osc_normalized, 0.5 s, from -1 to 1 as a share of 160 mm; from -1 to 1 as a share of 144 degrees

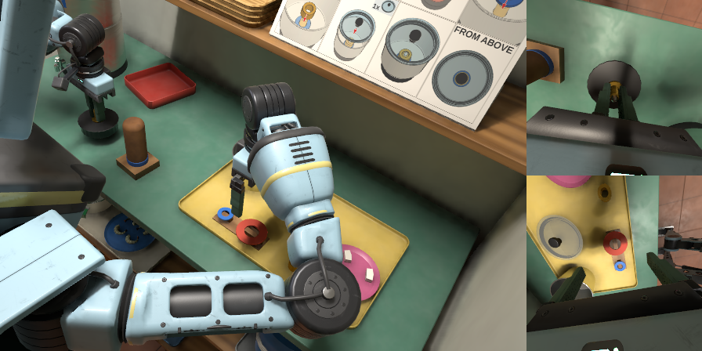R 490 -256 880, 1 0 -100, -100 -7 -1, 110. L 461 221 810, 0 0 -100, 0 100 0, 15. Base. Camera 9 -576 1505, 59 38 -71, 63 -77 12

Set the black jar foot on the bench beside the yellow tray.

[0.000, 0.000, 0.000, 0.000, 0.000, 0.000, -1.00, 0.517, -0.496, 0.023, 0.000, 0.000, 0.000, 0.87, 0.000, 0.000, 0.000]
